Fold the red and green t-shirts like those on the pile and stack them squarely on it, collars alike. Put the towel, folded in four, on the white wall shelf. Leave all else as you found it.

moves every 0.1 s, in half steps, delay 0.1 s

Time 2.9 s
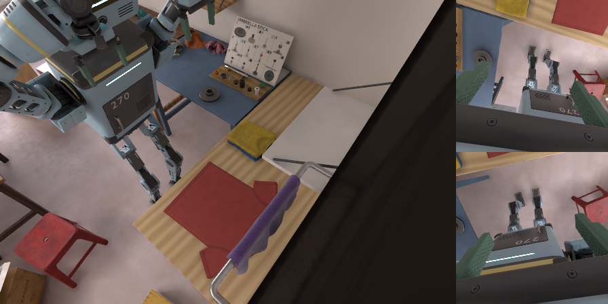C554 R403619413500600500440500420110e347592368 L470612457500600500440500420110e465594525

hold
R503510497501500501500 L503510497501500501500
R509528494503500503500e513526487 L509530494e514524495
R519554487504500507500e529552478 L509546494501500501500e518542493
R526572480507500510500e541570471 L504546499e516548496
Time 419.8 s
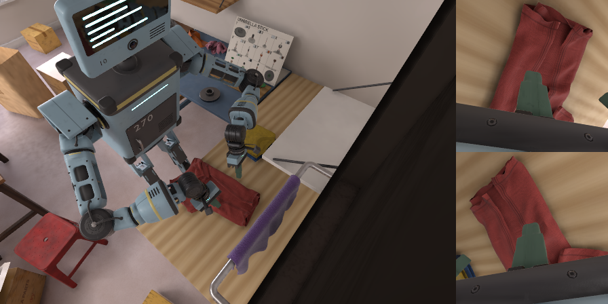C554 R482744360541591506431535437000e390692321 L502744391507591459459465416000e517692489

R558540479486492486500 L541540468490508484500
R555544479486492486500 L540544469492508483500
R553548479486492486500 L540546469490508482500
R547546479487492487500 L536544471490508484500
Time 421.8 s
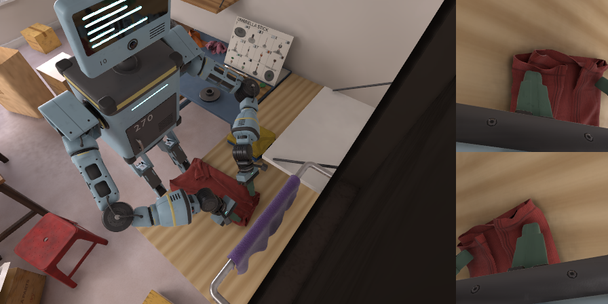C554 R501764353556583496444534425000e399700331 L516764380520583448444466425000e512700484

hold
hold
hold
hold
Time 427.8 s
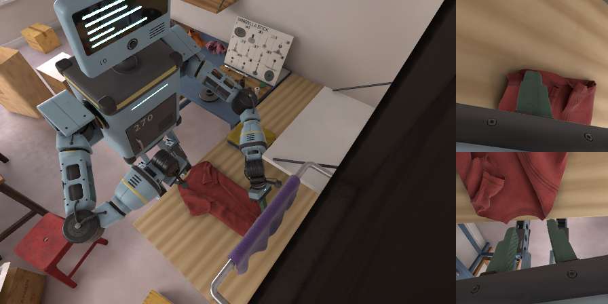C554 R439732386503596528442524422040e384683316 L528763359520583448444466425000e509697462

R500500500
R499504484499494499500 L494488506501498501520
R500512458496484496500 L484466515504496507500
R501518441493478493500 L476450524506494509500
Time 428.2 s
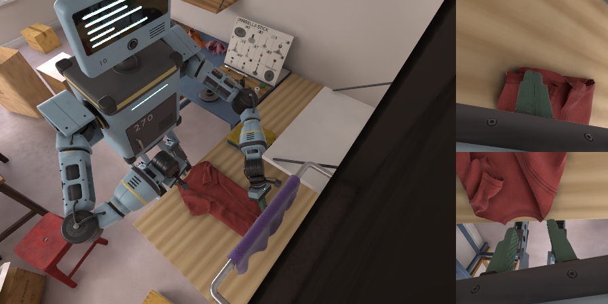C554 R439733384503596527445524420040e383683315 L527761360519583448445466424006e509697462

R504518441493476493500 L467452526507494510500
R505518451493476493500 L463462531508490511518
R510516459493478496500 L457468533510486513500
R512516466493480496500 L449474536511482514500
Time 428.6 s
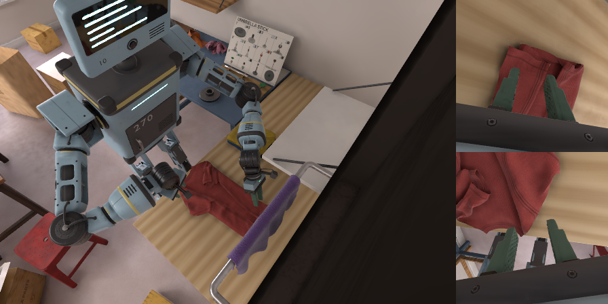C554 R440737372504597523461523411040e376681313 L520751366516587454453466419038e513693467

R512514469493480496500 L444476540513480516500
R510514470493482499500 L440478545513480516500
R512514472493482499500 L437482547513480516500
R513514476494480497500 L436486549513480516500
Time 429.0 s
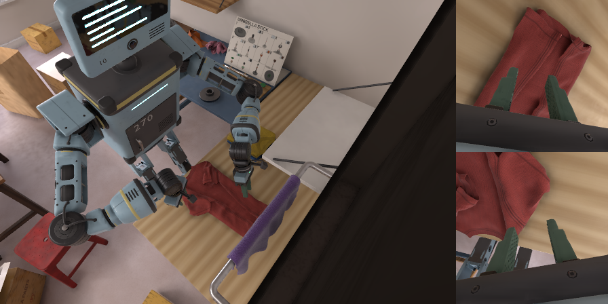C554 R443740365503598518475519405040e376681313 L508746375512593464469469410038e515692471

R512514480493482496500 L434488547513480516500
R513514482492482497500 L437490545511480514500
R513514485493482499500 L442494543511480514500
R516516487494482497500 L442500540513480513500
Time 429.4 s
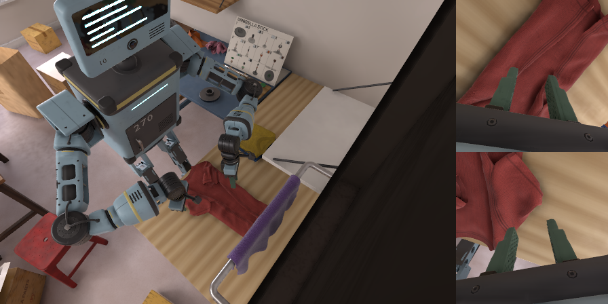C554 R446743361503599514489514402040e378681313 L494744386506596474486475404038e515693474

R514518489494482497500 L443506536513478510500
R513518490494484500500 L442510532511478509500
R513516490494484500500 L440514528513478507500
R514518492493484499500 L437518525514476509500
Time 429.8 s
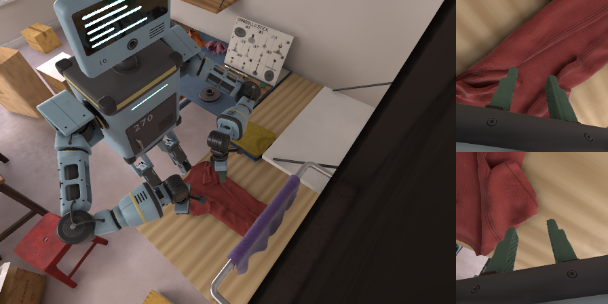C554 R448746359503599511501511401040e381681314 L483745393503598482502482402038e513696473

R513518493494484497500 L438520522513476507500
R511520494494482497500 L438526522513476507500
R511520494493482499500 L440530519511478509500
R509516497494488500500 L455526514510484507500
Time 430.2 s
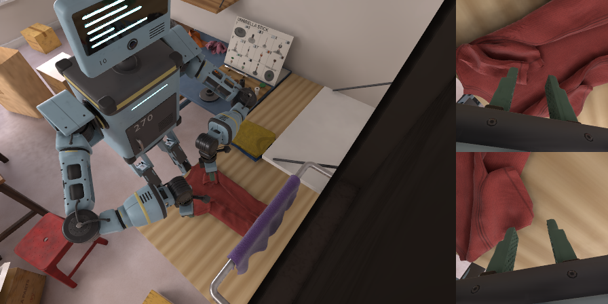C554 R451751357503600506516505401040e383682315 L468750398499600493522493403038e508702469

L479512507506492503500
R501500499500498500500
hold
R500500500
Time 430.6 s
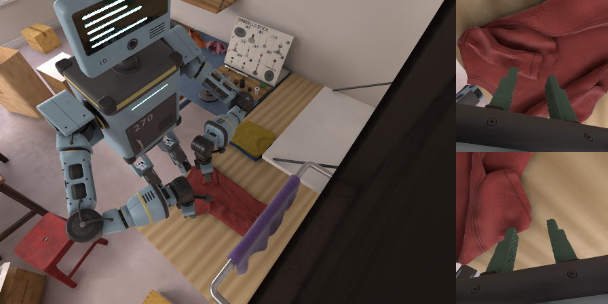C554 R452752357503600504520504402040e385683316 L464752400497600496528497404038e505705468

R501512504499506501500 L496512493501500499500
R501534510496516504500 L486530483506500494500
R501548513496522504500 L482542481506500494500
R500548511494522503500 L487540487503500497500
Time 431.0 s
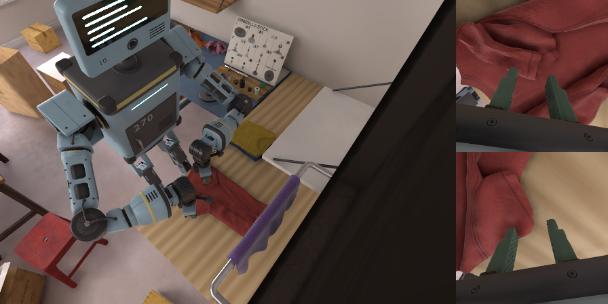C554 R452757358501600502512502401040e387685317 L462757397499600499528499404038e503706465

R500536508496518501500 L494530494
hold
hold
hold
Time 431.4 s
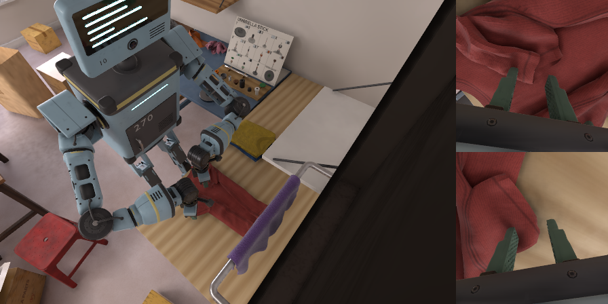C554 R453763360500600500502500400040e389689320 L461762396500600499528499404038e501708463

hold
R500504500 L500502500
R500508500 L500506500
R500510500 L500510500
R500512500 L500510500
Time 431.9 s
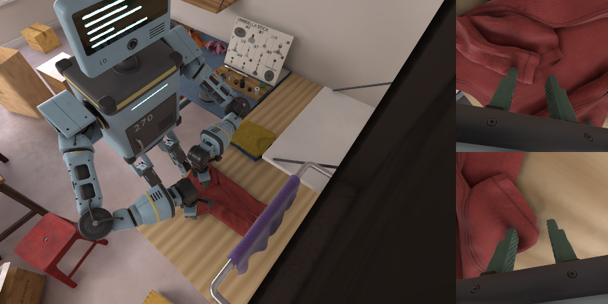C554 R452764360500600500502500400040e389690320 L461762396500600499528499404038e501709463

R500512500 L500510500
R500512500 L500510500
R500510500 L500510500
R500510500 L500508500
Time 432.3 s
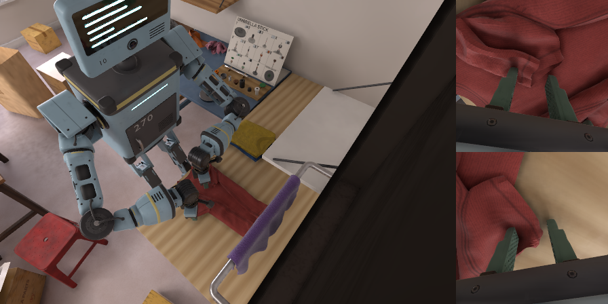C554 R453766360500600500502500400040e389691320 L461764396500600499528499404038e500709463

R500500500 L500498500
hold
hold
L500500500
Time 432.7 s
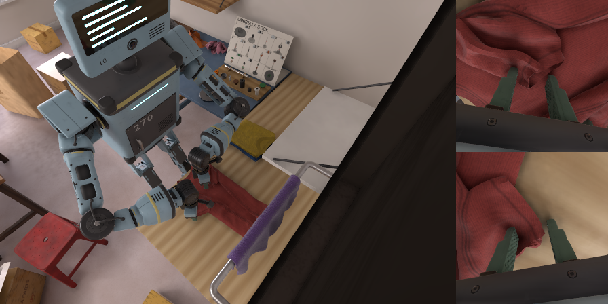C554 R453767360501600500502500400040e389691320 L461765396500600499528499404038e500709463

hold
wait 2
R499502501499500501493 L499502501503500500494
R500504503499500501487 L497502503503498500487
R501504504 L499502504
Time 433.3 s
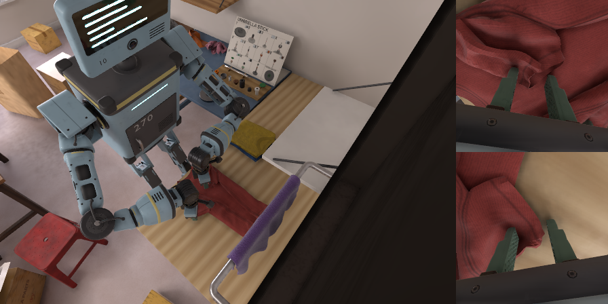C554 R452767360500600500502500400034e389691320 L460765396500600500528500404032e500709463

R500502506500500500490 L500502503500500500490
R500502506500500500490 L500500503500500500490
R500504506500500500494 L499500504500500500496
L499500504
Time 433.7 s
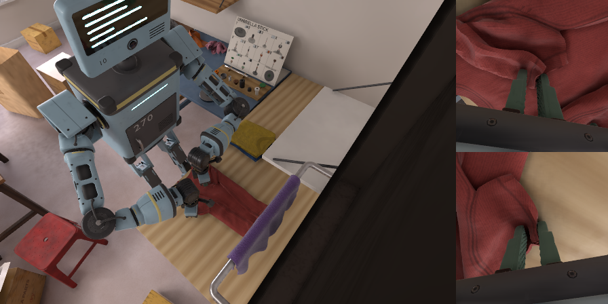C554 R453767361500600500502500400017e390691321 L460765397500600500528500404015e500710463

R500502506500500500496 L499500504500500500496
R499502507 L500500503
R499502507500500500495 L500502503500500500495
R500502508 L499502504
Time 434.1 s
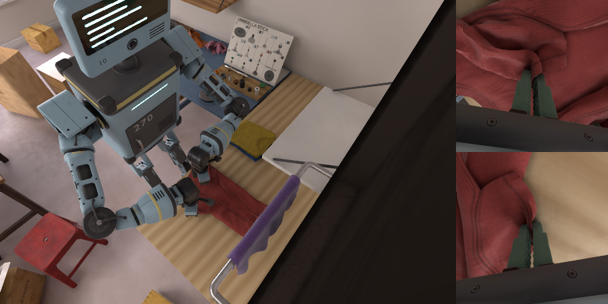C554 R452767362500600500502500400006e390691321 L460765398500600500528500404005e500710464

L499500504
hold
R500502503
hold
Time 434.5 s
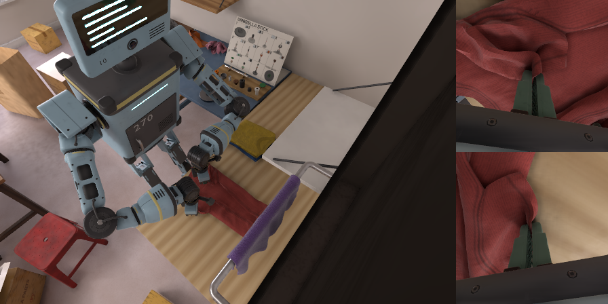C554 R453767363500600500502500400004e390692321 L460765398500600500528500404003e500710464

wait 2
R497488503 L503488503
R494472503 L506474506
R496464501 L507468507
R494468503 L507470507
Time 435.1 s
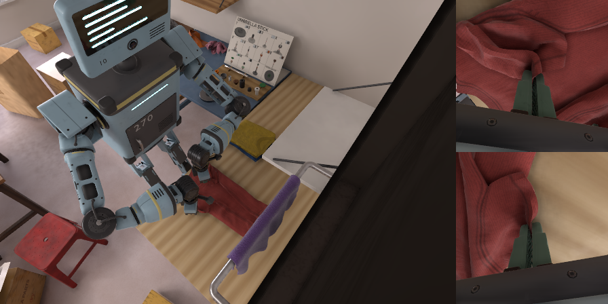C554 R452765363500600500502500400004e390690321 L460763399500600500528500404003e501709465

R493472501503502500500 L507472507497502500500
R494472500504506499500 L504476507496504501500
R494474500506508497500 L504478507497506503500
R493476501506510497500 L506480506496506504500
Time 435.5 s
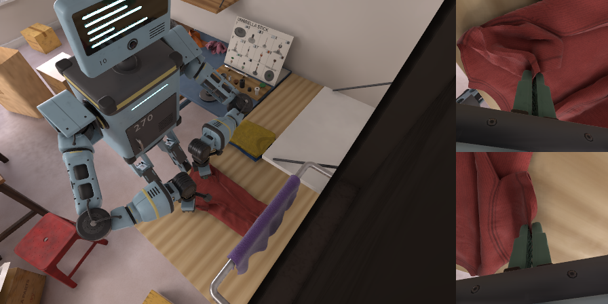C554 R451758363500600501501501400004e388688319 L462757401500600499527499404003e504706466

R492478500506510497500 L504482504496506504500
R493480501504510496500 L503482506496506504500
R492482500504510496500 L504484504494506503500
R492486500506510497500 L504486504494506503500
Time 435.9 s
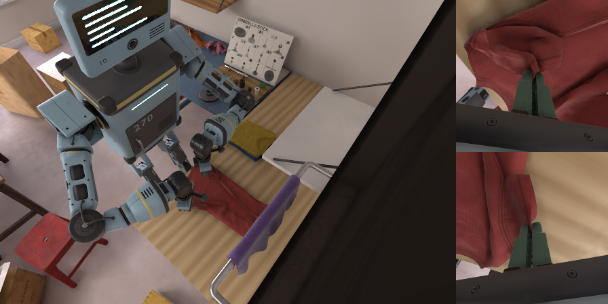C554 R449752363503600505493505400004e384686317 L463752402497600495522496403003e506705469

R494492500
hold
hold
hold
hold
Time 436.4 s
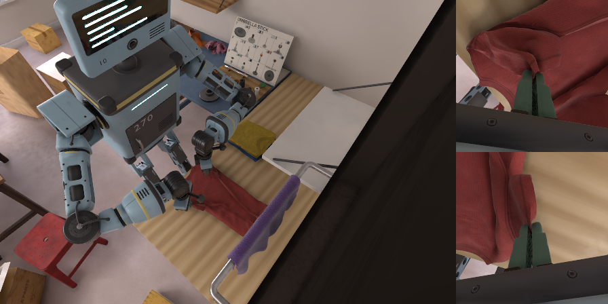C554 R448750363505600507489508401004e382685316 L463750403495600493520494402003e508704471

L499498501500502500500
R497496500500502500500 L500494503499506501500
R494492500501504499500 L504490504499510501500
R494488500503504497500 L504490504497510500500
R494490500504504499500 L504490504497510500500
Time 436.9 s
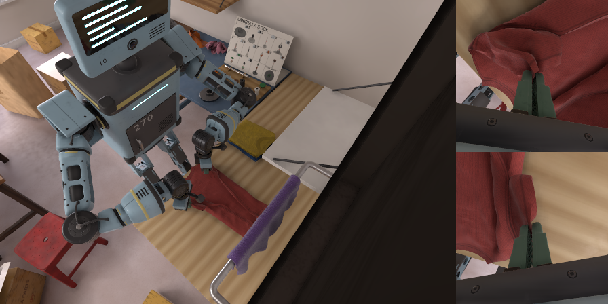C554 R447749363505600508487508401004e381685316 L463749403494600492516493401003e508703472

R493490499503504500500 L506488506497510500500
R493490499503504500500 L506488506497512500500
R494490500501506499500 L504488504496512501500
R494492500501506499500 L504490504496512501500
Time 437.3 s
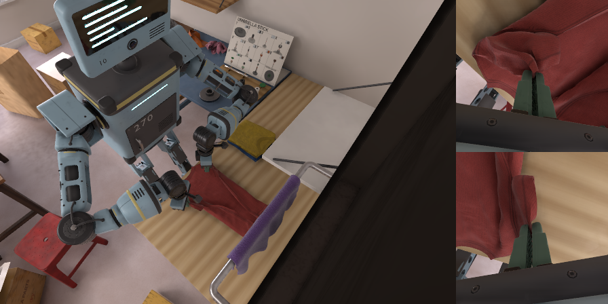C554 R446747363506599510485511402004e379684315 L464746404494599490508491401003e510701474

R493492499501504499500 L506490506497512500500
R493490499504504499500 L506490506497510500500
R494490500504504499500 L504490504497510500500
R494492500501504499500 L506490506497512500500
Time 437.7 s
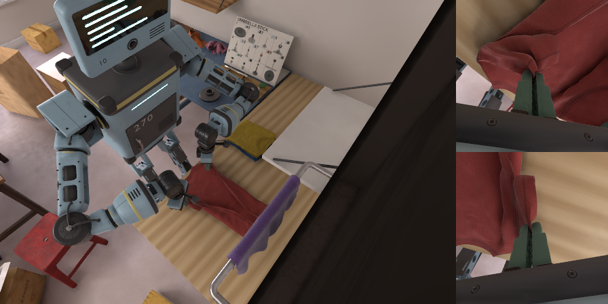C554 R445745363508599511481512403004e376683314 L465744405492599488500488401003e512699476

R493492501501504499500 L506490506499512501500
R493492499503504500500 L506490506499512501500
R493494499504504499500 L506492506497510500500
R493492499503504497500 L504492507496510501500
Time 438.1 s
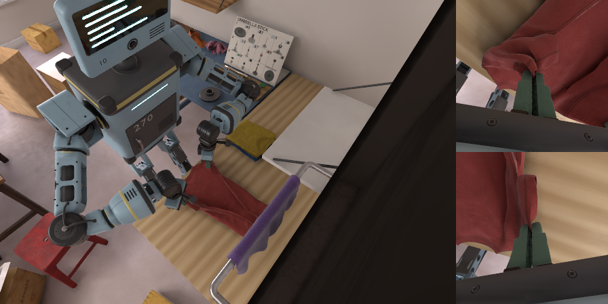C554 R443743363509599513479514403004e374682313 L466742407491599487491487401003e513697478

R494492500501504499500 L504492507496512501500
R494494500503504500500 L506494509497512500500
R493494499503504500500 L507494507497512500500
R493494499501504499500 L506494506497512500500
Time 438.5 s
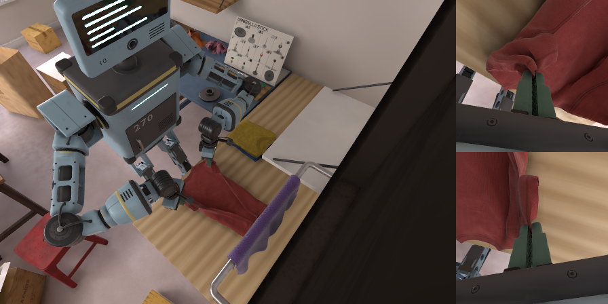C554 R442742363510598514476516404004e372682313 L468740408489598485483484403003e515696481

R493494499503504497500 L506494506497510500500
R494496500504506499500 L506494509497510500500
R494496500 L506494509496512501500
R494496497503504500500 L507496507496512501500
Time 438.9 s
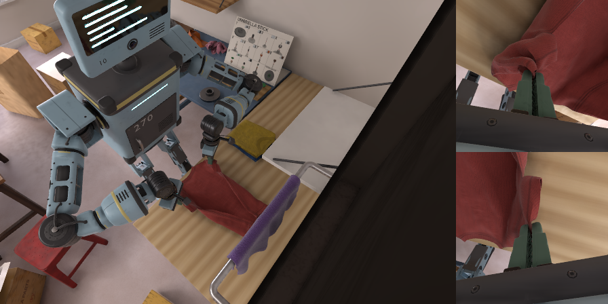C554 R440740362512598516473519405004e369681312 L469739410488598484476482405003e516694484

R494494497504504499500 L507496507496510501500
R493494499504504499500 L506496506494510500500
R493496499501504499500 L506496509494510500500
R494496500501504499500 L506496509494510500500
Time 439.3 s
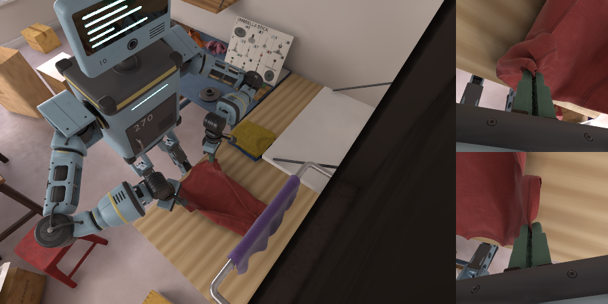C554 R439739362513597518471521407004e366681312 L470738411486597482468478408003e517693488

R496496499504504499500 L507496507494510500500
R494496497504504499500 L507496507493510501500
R493496499504504499500 L506496509493510501500
R493496499503504500500 L507498510494510500500
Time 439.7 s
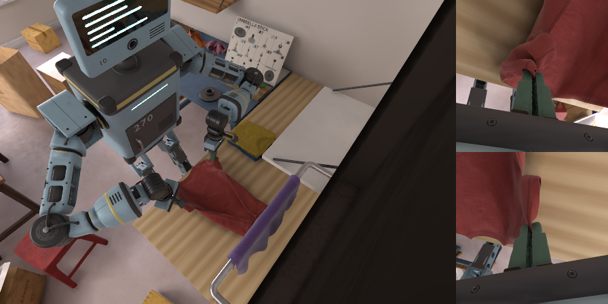C554 R438738362515597520469523408004e363680312 L472737413484596478461474412003e517692493

R493496499503504500500 L507498510494510500500
R494496500504504499500 L510498510493510501500
R494496500504506499500 L508496509493510501500
R494498497 L507496510494508500500
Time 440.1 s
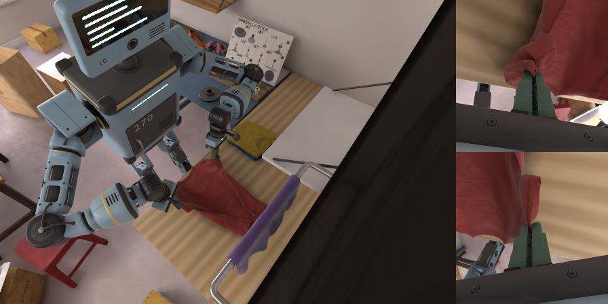C554 R436737361516596522466526410004e361679312 L473737415482595475455469416003e517690498

R494498497503504500500 L507498510494510500500
R494498497504504499500 L507498510494510500500
R493496499504504499500 L507498510493510501500
R493496499504504499500 L510498510493510501500
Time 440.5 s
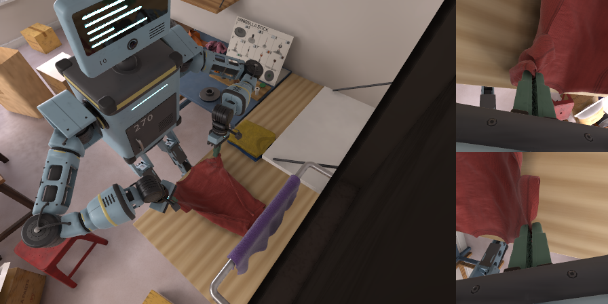C554 R435737361517596523463528411004e358679312 L475736417480594472449466421003e517689503

R494498500504504499500 L510498510494510500500
R494500497501504499500 L510498510494510500500
R494498497501504499500 L508498511493510501500
R494498497504504499500 L508498511493510501500
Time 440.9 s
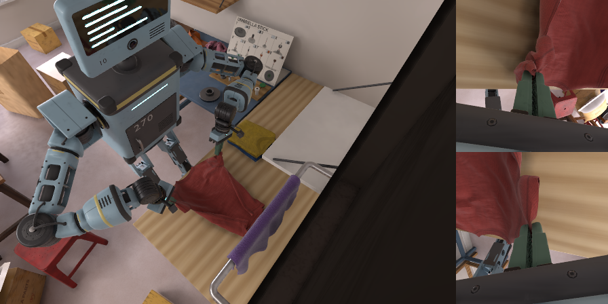C554 R434736361519595525461531413004e355678312 L477736419478592469444462427003e517687509

R494498497504504499500 L508500511494510500500
R494500497503504500500 L507500510496508501500
R496500499503504500500 L506500506
L503500503500502500500
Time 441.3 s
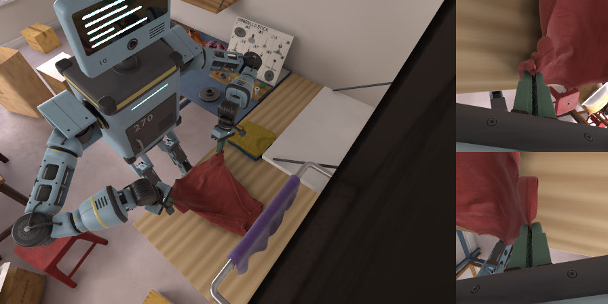C554 R433736360520594527459533415004e352678312 L478735422475591466439458432003e516685514

L500500500
hold
hold
hold
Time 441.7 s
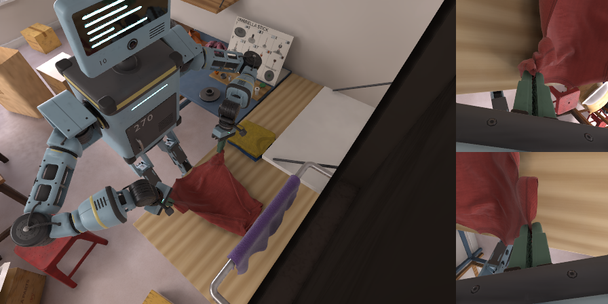C554 R433736360520594527458534416004e352678312 L479735422474591467439458433003e516685514

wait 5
R513490519494508506500 L503512506493504501500
R525482537489518514500 L504526510487510501500
R536480549486522517500 L507532513486510503500
R539484551487522515500 L507530513486510503500
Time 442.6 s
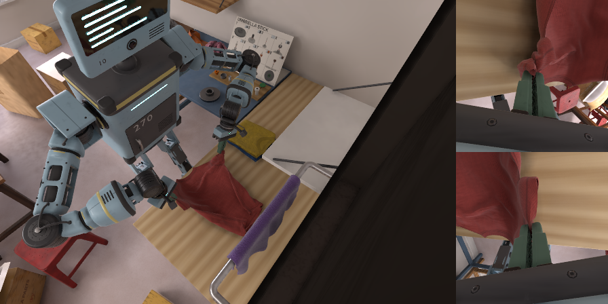C554 R436734365516597521449526418004e359679312 L479739423472588463436454438003e515685517

R540490556487522515500 L506530511487510501500
R540496558487522515500e621508527 L506530511487510501500
R542504557486522514500 L504530513489510503500
R542512557484522513500 L507528513489510503500
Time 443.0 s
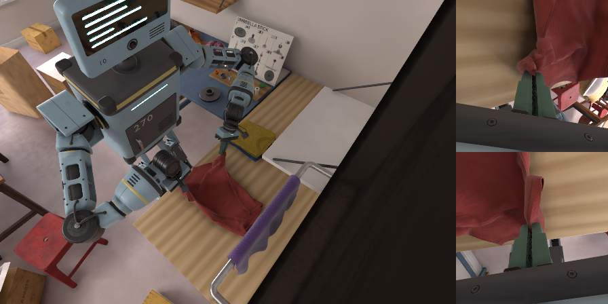C554 R443732376508599511436513424004e384682315 L480745425468585457434448446003e512686524

R540520556484522513500 L504518507492506500500
R539528551484522513500
R536536549483522511500
R532542547483520511500 L500500500
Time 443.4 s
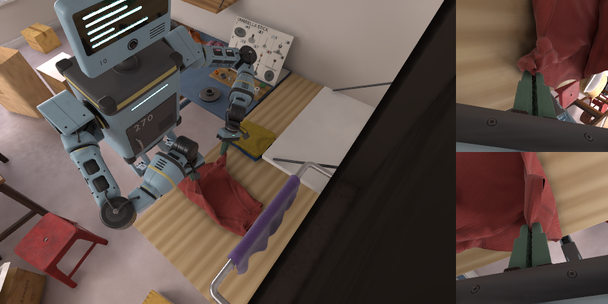C554 R453737389497600496423496437004e406685327 L481749427466582454432445452003e511686527

R529548541482520510500e567502563
R528552537483522508500e560498562
R522554531482522507500
R517558526482520507500
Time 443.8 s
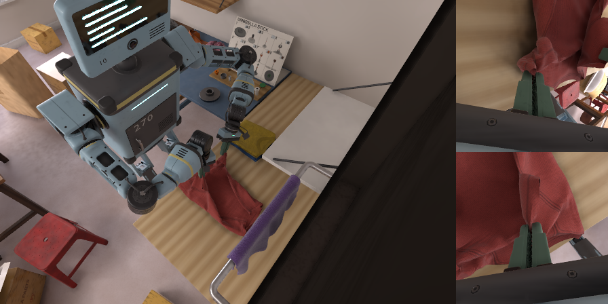C554 R460748398488598484415482451004e421687341 L481749427466582454432445452003e511686527

R513556519482520507500e536508557
R510548513482520507500e533498551 L500500500499500501500
R504528507489512503500
hold
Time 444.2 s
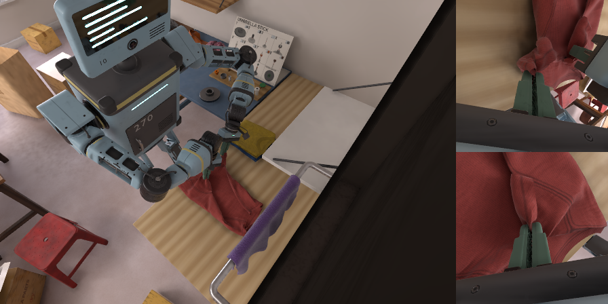C554 R462758401480594474410472466003e429689354 L481749427466582454432444452003e511686527

hold
hold
hold
hold
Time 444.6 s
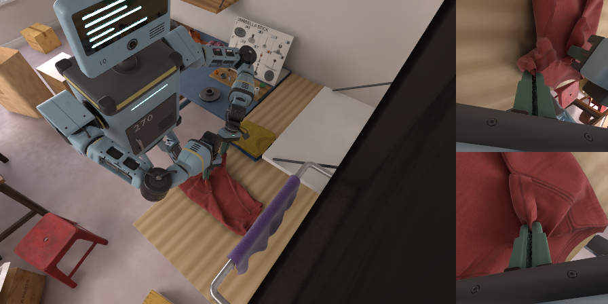C554 R462760401480594473410472467003e430690355 L481749427466582453432444452003e511686527

hold
hold
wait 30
R500500500499500501510
R500500500499500501509
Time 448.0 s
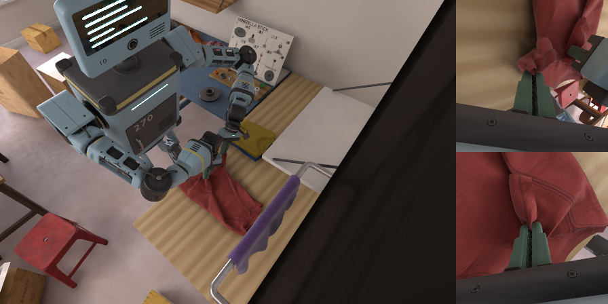C554 R462760401480594472410471467005e430690355 L481749427466582453432444452003e511686527

hold
R500500500500502500497
R500500500500500500494
R500500500500500500503
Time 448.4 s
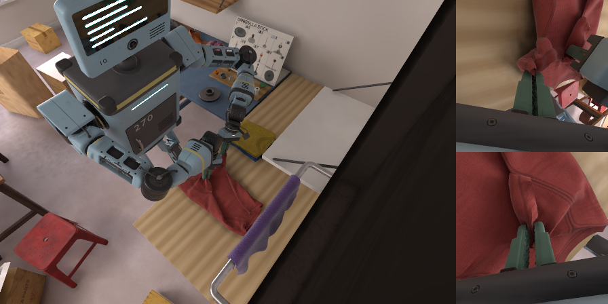C554 R462760401479594472410471468004e430690355 L481749427466582453432444452003e511686527

hold
hold
R500500500500500500510
hold
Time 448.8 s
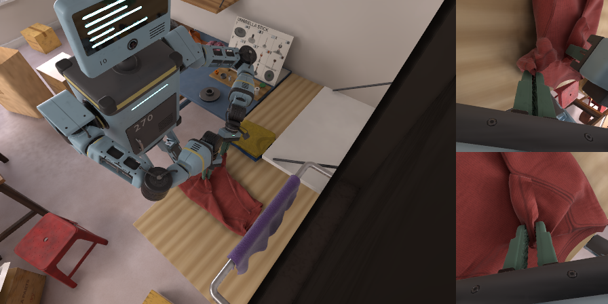C554 R462760401479594472410471468019e430690355 L481749427466582453432444452003e511686527

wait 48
R501498501500500500504
R503492503
R504484504501500499505
R507474507
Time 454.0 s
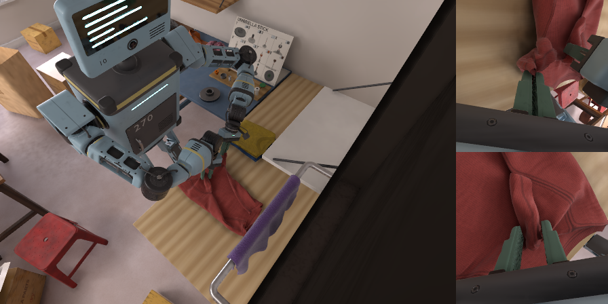C554 R462759402479594472410471468026e430690355 L481749427466582453432444452003e511686527

R507470507e513474504
R503480506e511478503
R500494503
hold
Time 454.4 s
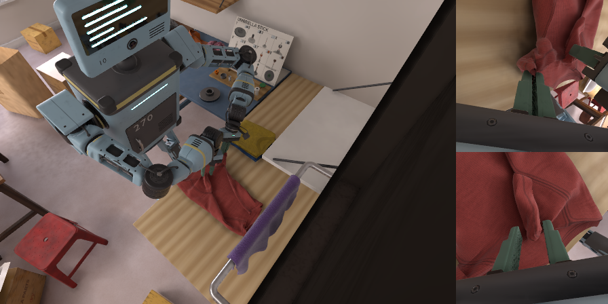C554 R463753403480594472410472468030e432685355 L481749427466581453432444452003e511686527

hold
hold
R490478493507506493505
R480458483514514486500
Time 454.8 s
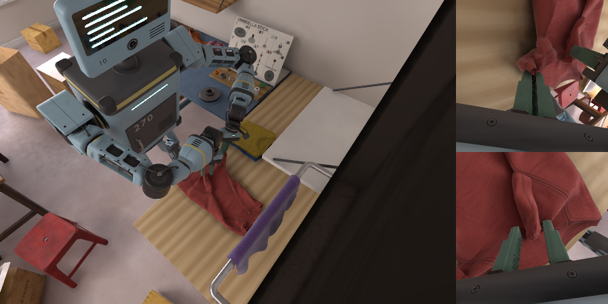C554 R463753403480594473410472468030e432685355 L481749427465581453432444452003e511686527

R476454476517518480500
R472462474519518482505
R471472473519518485500
R468482470516520487500
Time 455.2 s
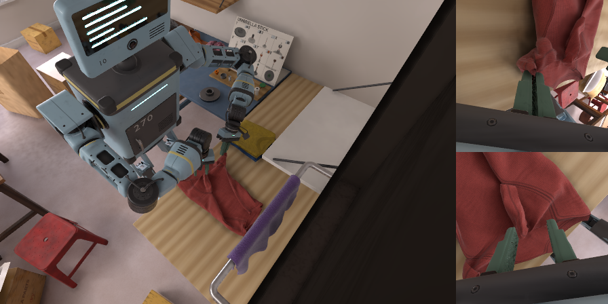C554 R457744398491599488403488477040e423683341 L481749427465581453432444452003e511686527

R465490464516522487500
R462492461517522489500
R459492459517522489500
R458494457516522490500
